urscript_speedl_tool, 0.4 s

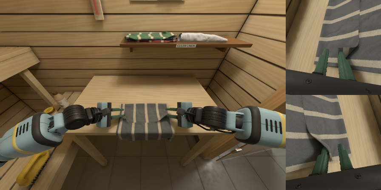R 138 414 320, -55 60 58, 0 -69 72, 22. L -118 416 318, 64 56 52, -1 69 -73, 22. Base. Head 0 42. Camera 1261, 0 67 74, 100 0 0

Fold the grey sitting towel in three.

speedl(in_tool([0.000, 0.000, -0.073, 0.00, 0.00, 0.00]), a=5) # right
rq_move(204) # right
speedl(in_tool([-0.001, 0.001, -0.072, 0.00, 0.00, 0.00]), a=5) # left
rq_move(204) # left
set_base([0.000, 0.000, 0.000])
set_head([0.00, 0.00])
